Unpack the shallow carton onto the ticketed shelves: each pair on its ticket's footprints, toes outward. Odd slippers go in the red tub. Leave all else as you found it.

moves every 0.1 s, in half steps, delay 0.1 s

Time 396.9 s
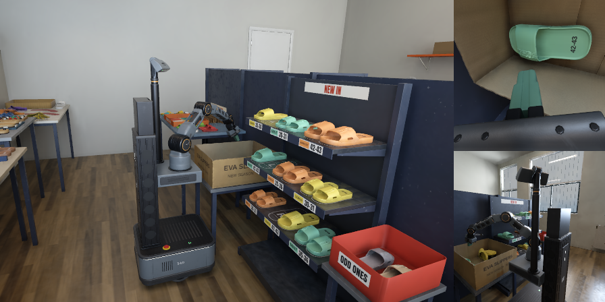C516 R525644835543589516425545451000e460566760

R501624526510504502500
R499624518508504502500
R498614510508502502500
R496600506506500502500
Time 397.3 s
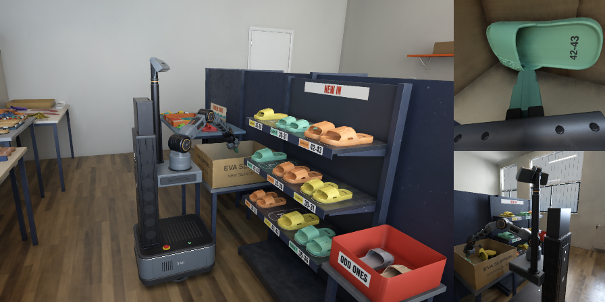C516 R524671840542588521423547457000e464580768

R498580502
R498560500
R498532498
R500510500
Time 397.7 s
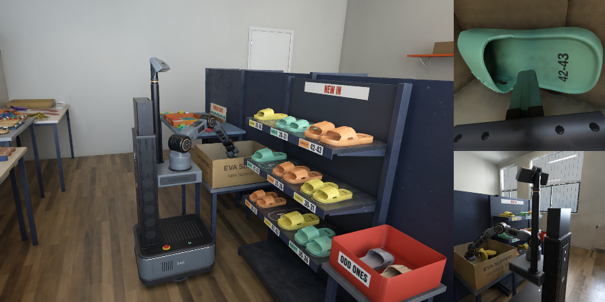C516 R524687840541588522423547458000e467591772

hold
hold
R496506492500498506500
R492512486502496510500
R496518490
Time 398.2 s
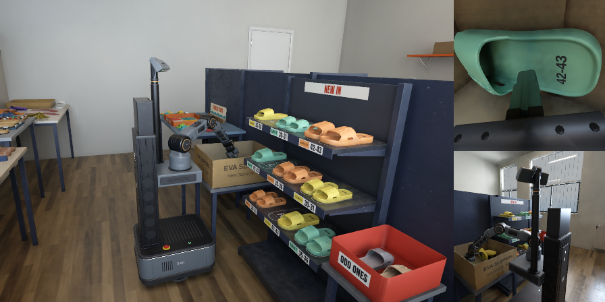C516 R523687840540589523422546457000e467591772

R498520496
R498516500
R500504500
hold
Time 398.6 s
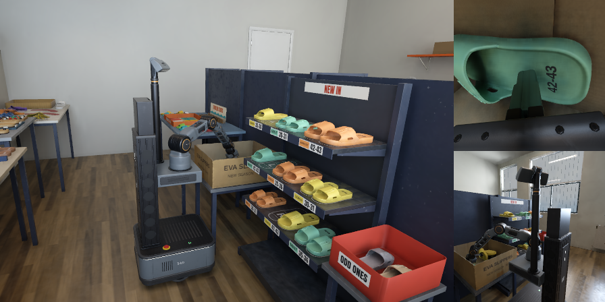C516 R522691838537590524421544457000e468593772

hold
R500502500
R500506500
R500510500498500500500
R500512500
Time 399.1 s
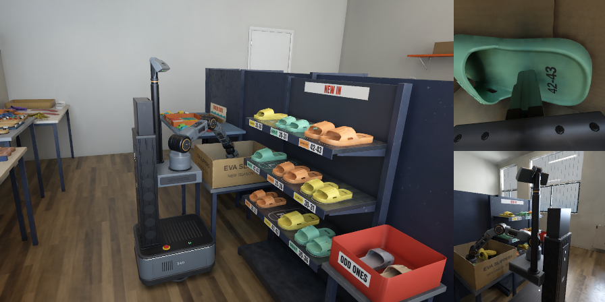C516 R523692838537590524421544457000e468593772

R500512500
R500500500
hold
hold
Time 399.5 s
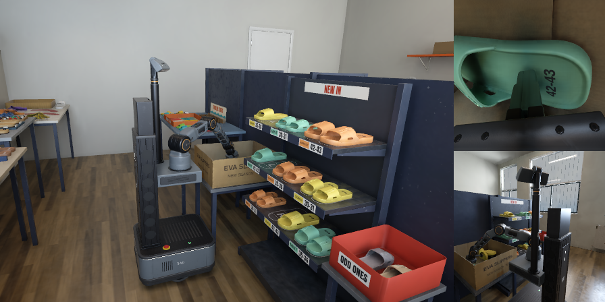C516 R523693838537590523421544456000e468594772

hold
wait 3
R492500492
R480502485
R469502479
